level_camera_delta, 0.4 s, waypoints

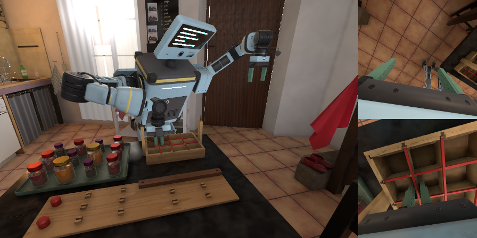R -99 393 697, 0 100 -1, 98 1 22, 14. L 437 93 927, 0 100 0, -84 0 -55, 110. Base. Camera 1172, 0 33 94, 100 1 0

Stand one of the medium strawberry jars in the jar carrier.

R498420486500515501500 L500500500 B500500500
